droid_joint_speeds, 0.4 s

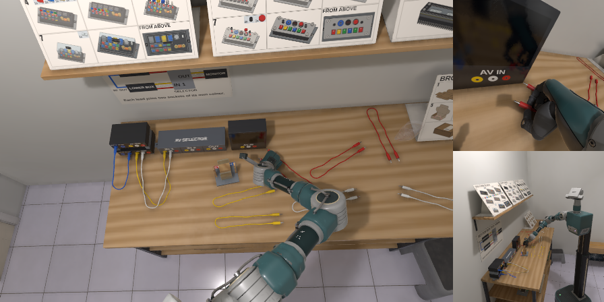R joints 4 69 -39 83 19 -51 123, 425 -559 -4, 24 3 -97, 19 -98 1, 1, tips 18 34 106, 19 57 108, 6 43 74, -10 40 66, -22 39 60. Torso joints 854. Base. Camera 58 -184 1276, 37 -20 -91, -65 -76 -10

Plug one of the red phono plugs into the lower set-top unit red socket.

[-0.06, 0.17, 0.05, 0.20, 0.07, -0.07, 0.05, 1.00, 0.003, 0.024, -0.011, 0.005, -0.023, -0.009, 0.000, 0.000, -0.014, 0.000, 0.002, -0.012, 0.003, 0.000, -0.010, 0.000, 0.000, 0.000, 0.000]
